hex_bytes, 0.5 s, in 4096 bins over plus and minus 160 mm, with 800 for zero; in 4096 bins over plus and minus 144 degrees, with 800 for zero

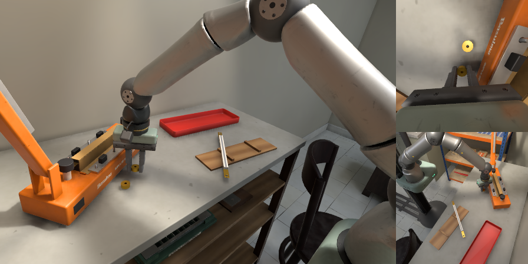R -125 433 592, 0 100 0, -100 0 -5, 22. Base. Camera 465, 6 45 89, 99 -13 0

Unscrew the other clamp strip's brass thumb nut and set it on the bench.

7FD7FA8C1800800800B0A800800800
